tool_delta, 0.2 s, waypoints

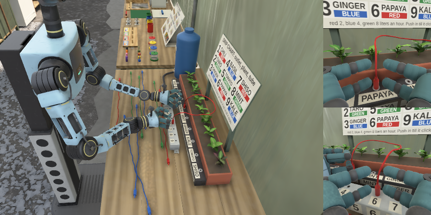R 78 822 941, 92 1 38, 38 0 -92, 18, tips 19 -17 109, 19 17 109, -19 17 109, -19 -17 109. L 150 821 1082, 99 1 -11, -11 1 -99, 17, tips 19 16 108, 19 -16 108, -19 -16 108, -19 17 108. Base. Camera 926, 2 63 77, 100 -3 0

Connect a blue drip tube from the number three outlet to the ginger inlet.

R540503455532485507499t500499500i500500500m500500500r500500500 L540515451483492518499t500500501i500500501m500500501r500500501 B501500500
